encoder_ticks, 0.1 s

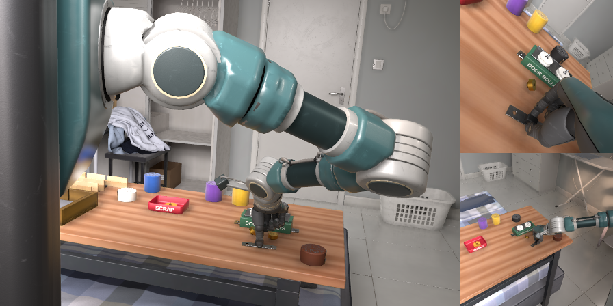R joints 15 70 -41 105 24 -48 66, 500 -375 18, 7 -2 -100, 95 -29 7, 1, tips 15 35 124, 16 57 126, 6 43 74, -10 40 66, -21 39 60. Torso joints 715. Camera -478 -177 432, 97 -11 -20, -10 -99 6
2217,2843,1579,3237,2322,1504,2800,1,15,35,124,16,57,126,6,43,74,-10,40,66,-21,39,60,715

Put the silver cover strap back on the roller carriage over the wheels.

2218,2846,1580,3241,2325,1501,2800,1,16,45,121,17,49,123,6,43,71,-10,40,63,-21,39,57,715
